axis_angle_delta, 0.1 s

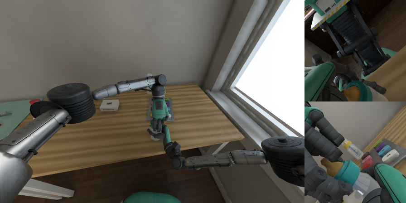R 449 37 76, 40 92 -7, 92 -40 1, 25, tips 15 23 123, 21 67 124, 5 58 125, -13 64 121, -28 79 109. L 436 11 129, 0 1 -100, 99 14 0, 57, tips 13 -9 124, 23 -80 125, 5 -81 125, -10 -42 56, -22 -42 51. Base. Head 4 38. Camera 120 6 573, 74 5 -67, 7 -100 -1

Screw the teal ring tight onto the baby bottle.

right position: -0.1 0.0 0.0; rotation: -0.67 0.52 -0.53 0.1; gripper: 1.0; thumb: 0.1 2.6 -0.6; index: 0.0 -1.3 -0.3; middle: 0.0 -0.7 -0.3; ring: 0.0 -0.6 -0.2; little: 0.0 0.0 0.0
left position: 0.0 0.0 -0.1; rotation: 0.00 0.00 1.00 9.0; gripper: 6.9; thumb: 0.1 0.7 0.0; index: 0.0 -1.0 0.0; middle: 0.1 -0.9 0.0; ring: 0.0 0.2 0.3; little: 0.0 0.1 0.1
base: 0.0 0.0 0.0
